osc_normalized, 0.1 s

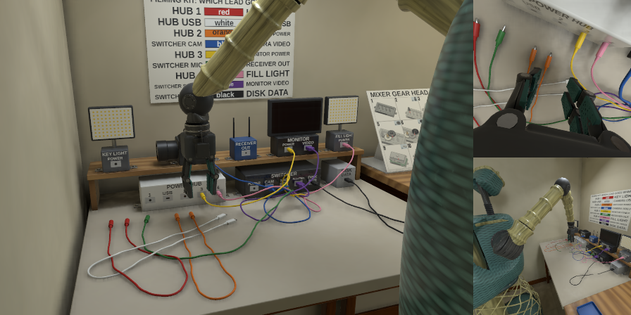R 799 -84 95, 0 -1 -100, -33 -94 1, 50. Base. Camera 21 451 431, 73 -63 -26, -65 -76 -1

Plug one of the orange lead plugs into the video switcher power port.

[0.044, 0.022, -0.043, 0.002, 0.004, 0.005, 0.11, 0.000, 0.000, 0.000]
